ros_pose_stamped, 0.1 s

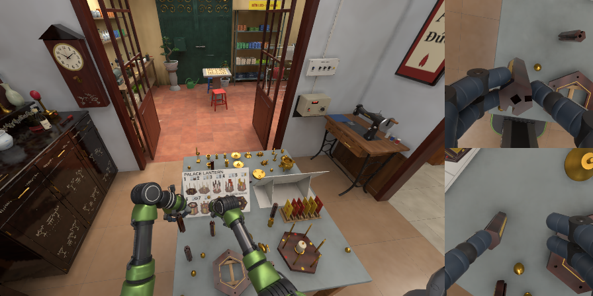R 607 -53 989, 11 -12 -99, -66 -75 2, 49, tips 0 -34 145, 12 33 147, -12 33 147. L 542 130 1156, 17 1 -98, 9 -100 0, 17, tips 0 17 145, 12 -15 146, -12 -20 146. Base. Head -6 38. Camera 121 -9 1841, 78 -9 -62, -11 -99 0
right_pose: {position: {x: 0.6071, y: -0.0531, z: 0.9893}, orientation: {x: 0.932, y: -0.353, z: 0.074, w: 0.038}}
right_gripper: {position: 0.0492}
right_thumb: {thumb_x: 0.0000, thumb_y: -0.0336, thumb_z: 0.1450}
right_index: {index_x: 0.0115, index_y: 0.0327, index_z: 0.1465}
right_middle: {middle_x: -0.0115, middle_y: 0.0328, middle_z: 0.1467}
left_pose: {position: {x: 0.5425, y: 0.1301, z: 1.1565}, orientation: {x: -0.995, y: -0.043, z: -0.088, w: 0.003}}
left_gripper: {position: 0.0174}
left_thumb: {thumb_x: 0.0000, thumb_y: 0.0169, thumb_z: 0.1454}
left_index: {index_x: 0.0115, index_y: -0.0155, index_z: 0.1460}
left_middle: {middle_x: -0.0115, middle_y: -0.0197, middle_z: 0.1462}
base: {forward: 0.0000, left: 0.0000, turn_left: 0.000}
head: {pan: -0.110, tilt: 0.660}

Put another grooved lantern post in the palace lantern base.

right_pose: {position: {x: 0.6192, y: -0.0104, z: 0.9734}, orientation: {x: 0.940, y: -0.329, z: 0.082, w: 0.030}}
right_gripper: {position: 0.0496}
right_thumb: {thumb_x: 0.0000, thumb_y: -0.0333, thumb_z: 0.1450}
right_index: {index_x: 0.0115, index_y: 0.0328, index_z: 0.1465}
right_middle: {middle_x: -0.0115, middle_y: 0.0329, middle_z: 0.1466}
left_pose: {position: {x: 0.5423, y: 0.1302, z: 1.1567}, orientation: {x: -0.995, y: -0.043, z: -0.088, w: 0.003}}
left_gripper: {position: 0.0023}
left_thumb: {thumb_x: 0.0000, thumb_y: 0.0092, thumb_z: 0.1430}
left_index: {index_x: 0.0115, index_y: -0.0136, index_z: 0.1457}
left_middle: {middle_x: -0.0115, middle_y: -0.0091, middle_z: 0.1423}
